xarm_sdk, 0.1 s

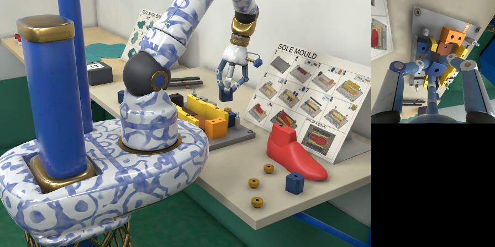R 462 231 976, -22 6 -97, -93 27 23, 27, tips 0 -16 143, 22 8 145, -23 9 146. Base. Camera -402 -961 1487, 47 79 -40, 86 -51 -1
arm.set_servo_cartesian([461.6, 230.9, 975.7, 166.6, -0.2, -106.0])
arm.set_gripper_position(164)
arm.move_thumb(0.0, -16.5, 142.7)
arm.move_index(22.0, 8.3, 145.0)
arm.move_middle(-23.3, 9.4, 145.5)
base.move(0.0, 0.0, 0.0)

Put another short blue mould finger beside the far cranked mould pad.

arm.set_servo_cartesian([481.1, 271.1, 971.4, 165.9, 0.6, -94.5])
arm.set_gripper_position(77)
arm.move_thumb(0.0, -2.6, 135.6)
arm.move_index(-7.9, -1.2, 127.9)
arm.move_middle(9.5, -2.0, 126.5)
base.move(0.0, -0.1, 0.0)
